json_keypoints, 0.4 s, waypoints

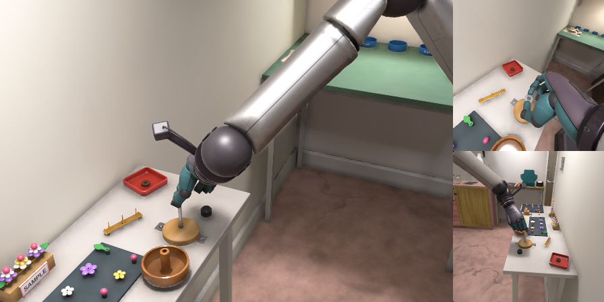R 662 -33 87, 47 -2 -88, -5 -100 0, 7, tips 18 31 106, 18 62 108, 6 44 66, -10 42 58, -22 41 53. Camera 507 717 640, 7 -86 -51, -100 -8 0
{"arm": {"points": [606.3, -29.9, 193.6, 662.9, -19.0, 87.5, 661.5, -46.2, 87.5], "thumb": [17.9, 30.6, 106.5], "index": [18.3, 61.7, 108.3], "middle": [6.3, 43.9, 65.8], "ring": [-9.8, 41.9, 58.3], "little": [-21.8, 41.2, 53.1]}}

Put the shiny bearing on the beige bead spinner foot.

{"arm": {"points": [605.4, -29.7, 173.8, 662.0, -20.3, 67.7, 660.7, -44.8, 67.6], "thumb": [18.2, 31.7, 105.5], "index": [18.9, 57.8, 106.7], "middle": [6.3, 43.9, 65.9], "ring": [-9.9, 42.5, 57.4], "little": [-21.5, 41.1, 52.4]}}
